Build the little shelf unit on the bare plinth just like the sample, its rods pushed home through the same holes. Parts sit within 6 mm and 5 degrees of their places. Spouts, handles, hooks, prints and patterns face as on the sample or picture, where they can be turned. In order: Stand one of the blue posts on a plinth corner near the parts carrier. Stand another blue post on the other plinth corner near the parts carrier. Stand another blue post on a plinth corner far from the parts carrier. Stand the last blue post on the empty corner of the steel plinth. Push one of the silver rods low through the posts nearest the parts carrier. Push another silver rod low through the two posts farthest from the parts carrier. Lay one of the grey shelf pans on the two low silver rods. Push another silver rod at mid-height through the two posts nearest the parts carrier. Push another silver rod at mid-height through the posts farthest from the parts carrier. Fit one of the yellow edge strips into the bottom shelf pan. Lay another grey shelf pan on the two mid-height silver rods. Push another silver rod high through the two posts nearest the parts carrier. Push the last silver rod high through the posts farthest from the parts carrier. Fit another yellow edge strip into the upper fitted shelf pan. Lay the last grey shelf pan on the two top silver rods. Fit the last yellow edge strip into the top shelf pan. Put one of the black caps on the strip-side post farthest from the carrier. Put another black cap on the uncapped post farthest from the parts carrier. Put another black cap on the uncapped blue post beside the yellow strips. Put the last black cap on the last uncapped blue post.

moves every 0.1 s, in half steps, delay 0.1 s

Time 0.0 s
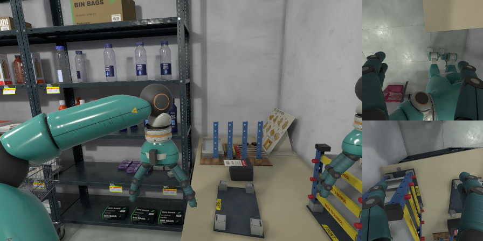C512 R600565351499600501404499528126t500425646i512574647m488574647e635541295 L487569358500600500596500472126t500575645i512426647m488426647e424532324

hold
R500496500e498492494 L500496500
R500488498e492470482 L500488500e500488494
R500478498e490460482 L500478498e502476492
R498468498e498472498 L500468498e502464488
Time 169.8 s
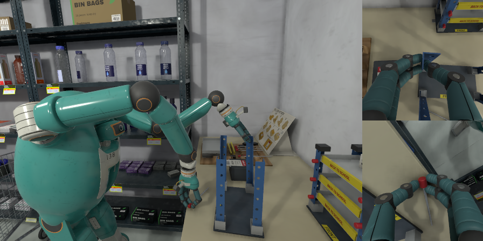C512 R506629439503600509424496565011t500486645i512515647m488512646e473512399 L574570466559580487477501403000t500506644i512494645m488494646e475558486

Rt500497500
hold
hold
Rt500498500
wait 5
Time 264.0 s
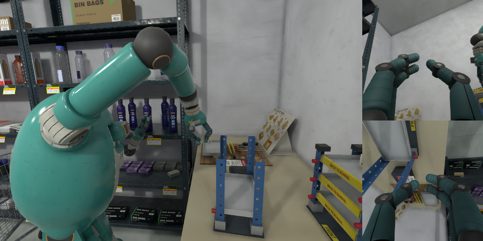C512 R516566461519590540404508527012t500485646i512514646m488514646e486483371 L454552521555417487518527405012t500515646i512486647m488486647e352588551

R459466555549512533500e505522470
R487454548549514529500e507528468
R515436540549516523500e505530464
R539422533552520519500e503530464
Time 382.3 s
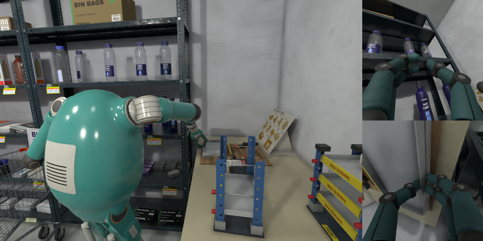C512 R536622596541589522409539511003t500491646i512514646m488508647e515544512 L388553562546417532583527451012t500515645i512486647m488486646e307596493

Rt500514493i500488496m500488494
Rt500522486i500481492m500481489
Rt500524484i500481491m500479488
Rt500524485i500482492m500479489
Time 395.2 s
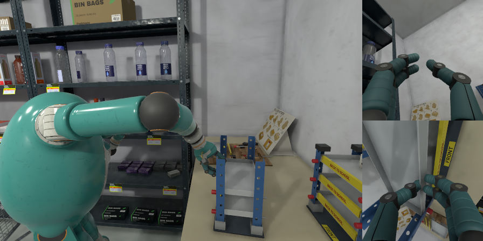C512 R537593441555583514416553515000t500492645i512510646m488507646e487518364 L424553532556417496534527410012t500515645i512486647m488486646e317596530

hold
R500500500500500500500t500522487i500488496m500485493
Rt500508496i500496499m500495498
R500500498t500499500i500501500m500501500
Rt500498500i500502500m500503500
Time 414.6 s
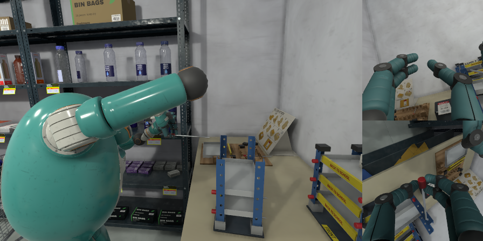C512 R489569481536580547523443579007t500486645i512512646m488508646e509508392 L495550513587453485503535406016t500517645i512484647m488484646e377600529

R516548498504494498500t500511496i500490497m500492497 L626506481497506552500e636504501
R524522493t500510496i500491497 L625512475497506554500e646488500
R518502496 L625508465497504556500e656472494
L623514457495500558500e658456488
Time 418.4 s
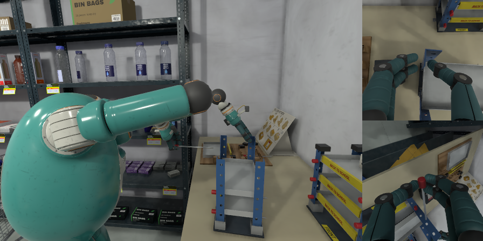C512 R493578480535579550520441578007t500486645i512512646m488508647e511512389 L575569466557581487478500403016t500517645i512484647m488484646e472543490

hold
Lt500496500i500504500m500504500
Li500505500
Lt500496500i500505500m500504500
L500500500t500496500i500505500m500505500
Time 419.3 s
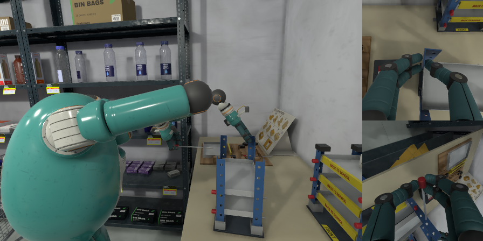C512 R493578480535579550520441578007t500486645i512512646m488508647e511512389 L575570466557581487478500403001t500511646i512493647m488492647e472543490

Lt500495498i500504498m500503499
Lt500483493i500511495m500510495
Lt500474486i500517490m500516490
Lt500474485i500519489m500517490
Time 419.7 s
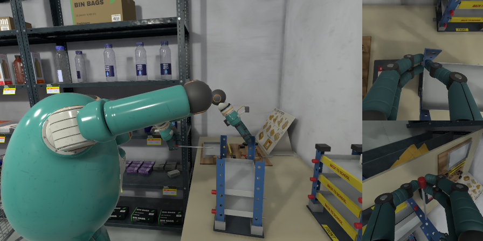C512 R493578480535579550520441578007t500486645i512512646m488508647e511512389 L575570466557581487478500403000t500508645i512495646m488497645e472543490

Li500521489
Lt500478488i500519490m500513494
Lt500482491i500516492m500510496
Lt500479488i500518490m500511494
L500498500t500477487i500520489m500513493
Lt500476485i500521488m500514492
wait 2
L492500502
L486502504
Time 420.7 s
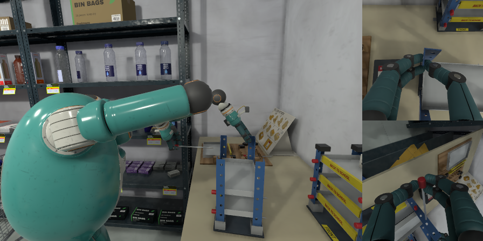C512 R493578480535579551520441578007t500486645i512512646m488508647e511512389 L574570466557581487478500403000t500508644i512495646m488497645e472544491

L486508504
L490514502
L492514502
L496514504
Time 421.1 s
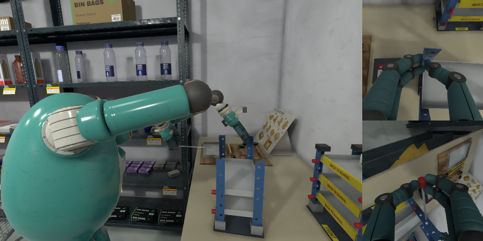C512 R493578480535579551520441578007t500486645i512512646m488508647e511512389 L572570466558580487478500402000t500508644i512495646m488497644e471547493

L498514504
hold
R502498502
R512498500 Lm500513494
R524498497500502498500
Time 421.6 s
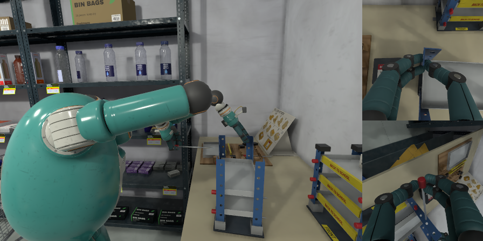C512 R494578480535579551520441578007t500486645i512512646m488508647e511512389 L572570466558580487478500402000t500508644i512495646m488497644e471548493

R530500497
R528500497500502496500
R526502497
R522502497
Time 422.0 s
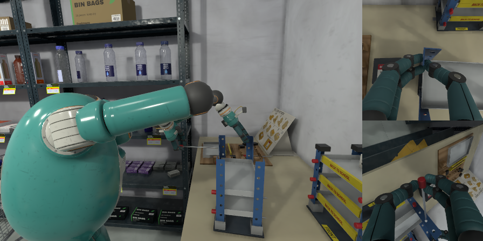C512 R500579480537578550520441578007t500486645i512512646m488508647e511513386 L572570466558580487478500402000t500508644i512495646m488497645e471548493

R520500497
R518500498
R518500496
R520498495t500511495i500489495
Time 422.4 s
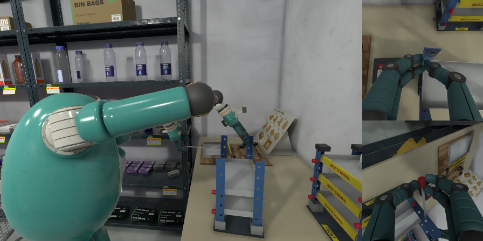C512 R502579479537578550520441578007t500486645i512512646m488508647e512513384 L572570466558580487478500402000t500508644i512495646m488497645e471548493

R518498496t500513495i500488495m500490496
R514498498t500514494i500487494m500489495
Rt500515493i500486494
Li500522487
Ri500487494
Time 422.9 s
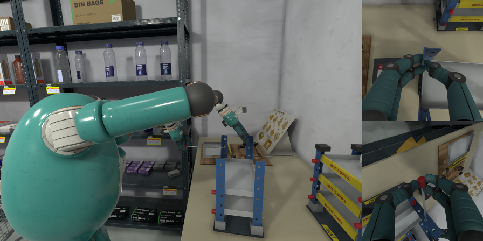C512 R504578479537578550520441578006t500486645i512511646m488507646e512513383 L572570466558580487478500402000t500508644i512495646m488497645e471548493

hold
R510500498t500518492i500485493m500487494
R514500498t500519491i500483492m500486493
R520500495t500520491m500485493
R522500495
R522500495t500520490m500486493
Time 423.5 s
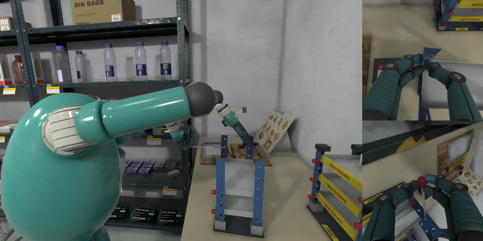C512 R506578479537578550520441578006t500486645i512511646m488507646e512513382 L572570466558580487478500402000t500508644i512495646m488497645e471547493

hold
hold
R512502496
R526500493
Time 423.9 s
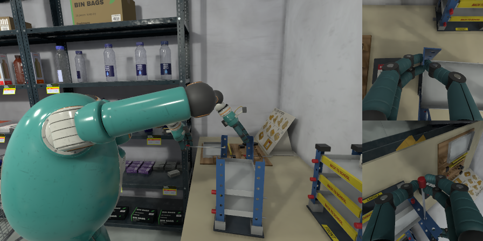C512 R507578478537578550520441578006t500486645i512511646m488507646e512513381 L572570466558580487478500402000t500508644i512495646m488497645e471547493

R540500489
R552500485
R560502482
R562500482500502496500e499494474
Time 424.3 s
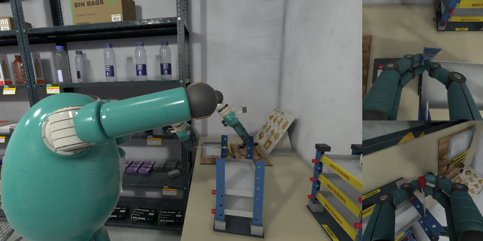C512 R515578476537578550520441578006t500486645i512511646m488507646e512514376 L572570466558580487478500402000t500508644i512495646m488497645e471547493

R564500482
R564500482
R562500482498500498500
R556500485
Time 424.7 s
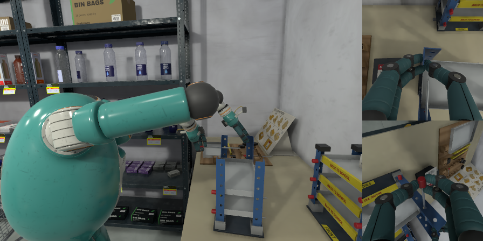C512 R525578474537578550519441578006t500486645i512511646m488507646e512513372 L572570466558580487478500402000t500508644i512495646m488497645e471548493

R548500487
R532500489500502498500 Li500523486m500512494
hold
R512502498
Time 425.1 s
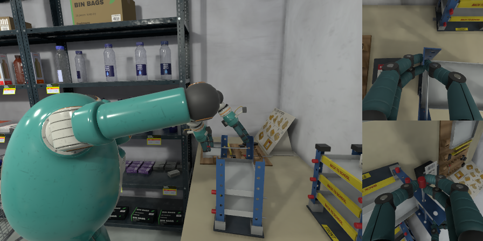C512 R531578472538578550518440578006t500486645i512511646m488507646e512513370 L572570466558580487478500402000t500508644i512495646m488497645e471548493

R510502498
R510502498
R516500496500504500500
R524500495500506500500
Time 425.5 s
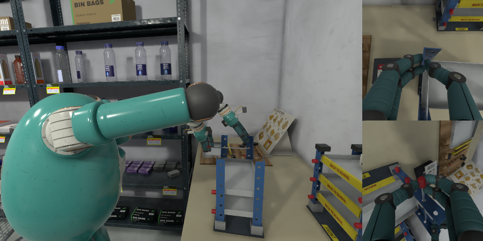C512 R531578472538578550519440578006t500486645i512511646m488507646e512513370 L572570466558580487478500402000t500508644i512495646m488497645e471548493

R530500493
R530500493500504500500
R530500491
R530502491
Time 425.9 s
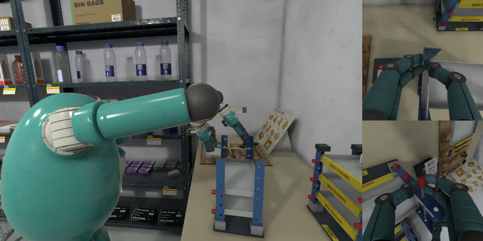C512 R535578471538578550521440577006t500486645i512511646m488507646e512514369 L572570466558580487478500402000t500508644i512495646m488497645e471548493

R530502491
R526500493
R520500495
R514502496
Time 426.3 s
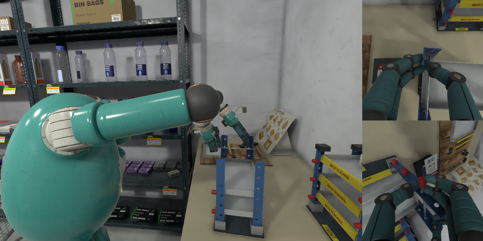C512 R539578471538578550521440577006t500486645i512511646m488507646e512514369 L572570466558580487478500402000t500508644i512495646m488497645e471548493

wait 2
R508500498t500510496i500491496m500493497
R506500498t500499500i500499500m500499500
R502500500t500498500i500501500m500501500
R500500500t500498500i500503500m500503500
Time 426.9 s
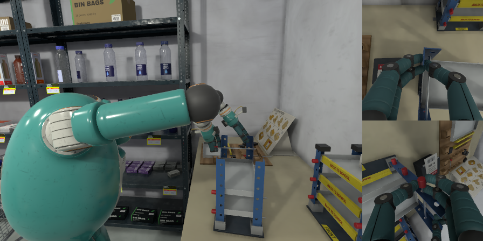C512 R539578471539578550521440577009t500484645i512512646m488508647e512514369 L572570466558580487478500402000t500508644i512495646m488497645e471548493

Rt500497500i500504500m500504500e498492504 Lm500511495
R500500502t500495500i500505500m500510500
R486498506t500496500m500512500
R472500511t500499500i500503500m500512500
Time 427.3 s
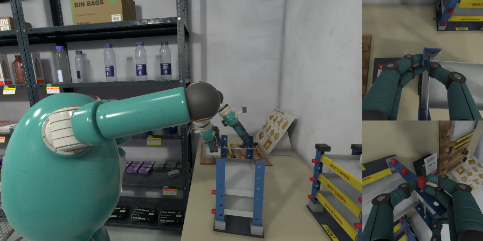C512 R538578471539578549521440577019t500480645i512517646m488515646e512513369 L572570466558581487478500402000t500508644i512495646m488497645e471547493

R470494519m500506500
R483488524m500501500
R503488520m500498500
R520490511
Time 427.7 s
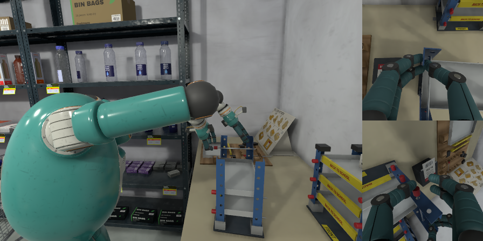C512 R534576475539578549521440577022t500480645i512518646m488520646e512512373 L572570466558581487478500402000t500508644i512495646m488497645e471547493

R528494501
R534496493
R540498489
R540498489
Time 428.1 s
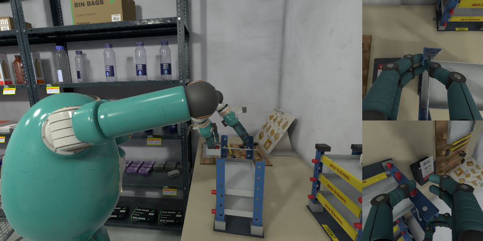C512 R539575475538578549521440577022t500479645i512518646m488519646e512513373 L572570466558580487478500402000t500508644i512495646m488497645e471547493

R528500491t500501500
Rt500501501
hold
hold
R512500496
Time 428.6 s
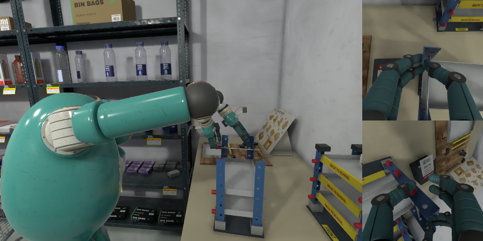C512 R539575475538578550522440577022t500480646i512518646m488519646e512513372 L573570466558580487478500402000t500507644i512495646m488497645e471547492

R500500498
R490506494
R482512488e500496492
R480516485
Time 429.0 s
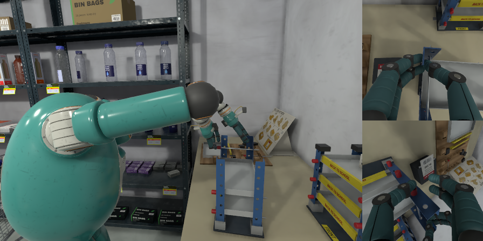C512 R537576473539578549521440577021t500480646i512518646m488519646e512512372 L572570466558581487478500402000t500507644i512495646m488497645e471548493

R486512486t500500499
R494508490
Lt500477486i500524485
hold
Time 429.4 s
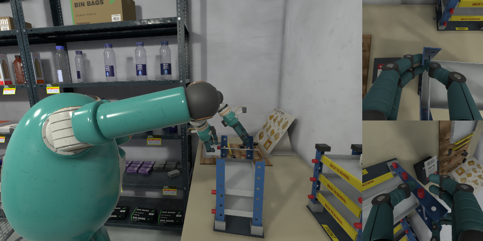C512 R535578471539578549521440577021t500480645i512518646m488519646e512513370 L572570466558581487478500402000t500507644i512495646m488497645e471548493

hold
L502506502t500488494i500513494m500506498
L504500500t500499500i500500501m500501500
L504496500t500502500i500499500m500498500
L504494500t500502500i500498500m500497500
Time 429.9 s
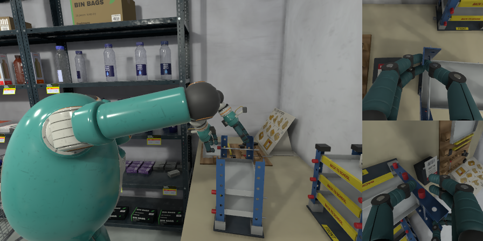C512 R535578471539578549521440577021t500480645i512518646m488519646e512513370 L573570466557581487478500402000t500509645i512493647m488497646e471546492

L504494500t500503499i500497499m500495500
Lt500505500i500493500m500491501
Lt500507500m500492501
Lt500505501m500493501
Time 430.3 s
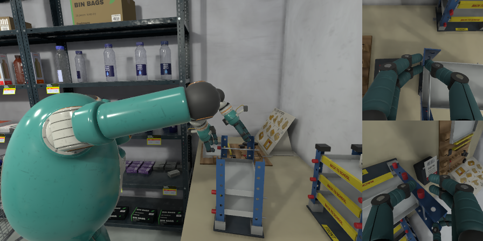C512 R535577472539578549521440577021t500480645i512518646m488519646e512513370 L573569466557581487478500403003t500512644i512491646m488493646e472545492

hold
Lt500499500
L500504498t500499500
hold
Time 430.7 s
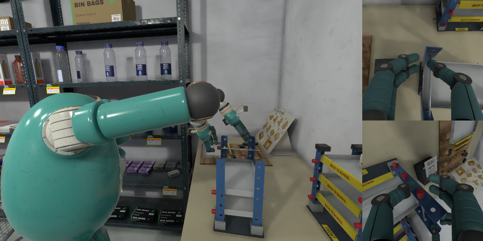C512 R535577472539578549521440577021t500480645i512518646m488519646e512513370 L573569466557581487478500403013t500516645i512486647m488486647e472545492

hold
hold
R482496504 L482502504502500506500
R466492509 L464502509504500514500
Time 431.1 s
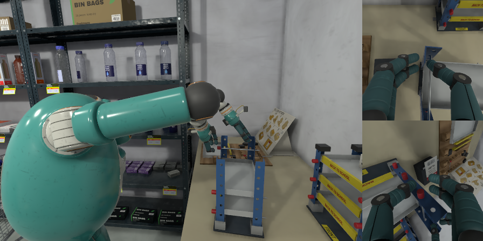C512 R534577472539578549521440577021t500480645i512518646m488519646e512513370 L572569466556582487478500403013t500516645i512486647m488486647e471546492

R460490511 L450500513507500528500
R464490509 L446500513509500540500
R478494505 L456500509509500538500
L470500505507500532500
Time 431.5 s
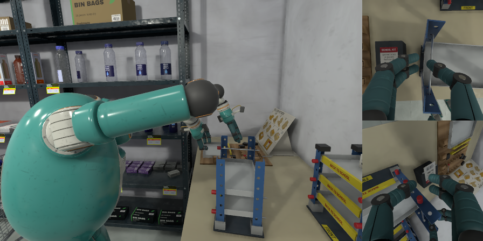C512 R526575473539578549521440577021t500480645i512518646m488519646e512511372 L561569469535593492478500403013t500516645i512486647m488486647e473539491

L476500505507500528500
L478500505507500526500
L474502505507500524500
L466500505505500520500
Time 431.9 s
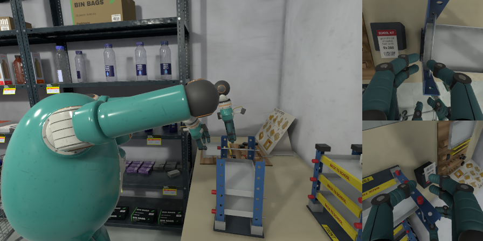C512 R526575473539578549521440577021t500480645i512518646m488519646e512511372 L555570470516599496477500403013t500516645i512486647m488486647e473525482

L464502509504500516500
L470504511
L474502507
L478502505
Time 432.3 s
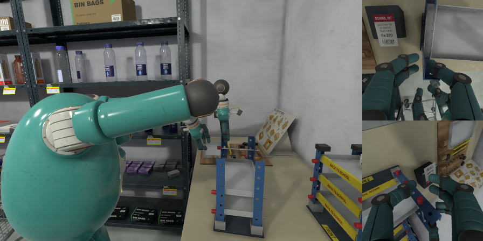C512 R526576473539578549521440577021t500480645i512518646m488519646e512511372 L549570471509600498477500403013t500516645i512486647m488486647e473533487

R500498500 L484498502
L492494500500500502500
L496486500
L500468498t500500501
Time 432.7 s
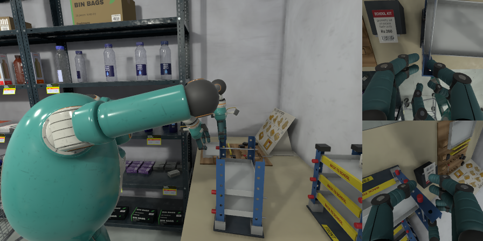C512 R526575473539578549521440577021t500480645i512518646m488519646e512511372 L546568472508600498478500403013t500516645i512486647m488486647e473535489

L508456500500502494500
L530456505497504474500e499494524
L548464513495506456500e495528546
L556470519493510446500
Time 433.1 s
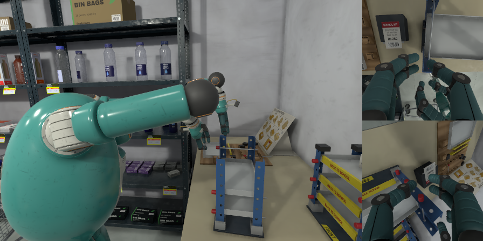C512 R526575473539578549521440577021t500480645i512518646m488519646e512511372 L553559473526597496475503403013t500516646i512486647m488486647e473534494

L554474519494510440500t500500499
L548468519494510436500
L538460519496510436500
L525454523498508436500
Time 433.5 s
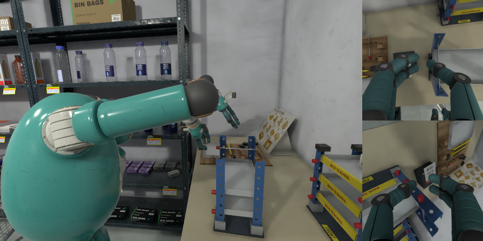C512 R526575473539578549521440577021t500480645i512518646m488519646e512511372 L564551477565575490471513405013t500516645i512486647m488486647e468549505

L511450524498506438500
L495446526498506438500
L479446529498506436500
L461448531500504436500
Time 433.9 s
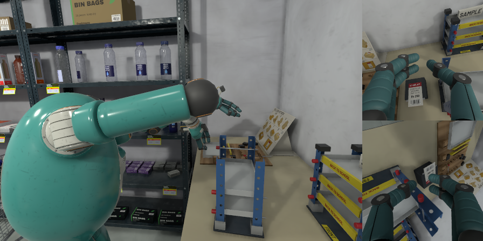C512 R526575473539578549521440577021t500480645i512518646m488519646e512511372 L564539483592537487476525406013t500516645i512486647m488486647e459565514

L443450531500504436500
L421456534500502436500e415590534
L401466537500500438500
L387478539500500440500
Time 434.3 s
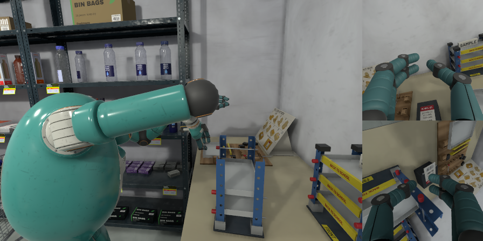C512 R526575473539578549521440577021t500480645i512518646m488519646e512511372 L547528490599492486489535407013t500516645i512486647m488486647e441584521

L379488537501498444500
L375502535499496450500
L375512533499498456500
L375522533499498460500
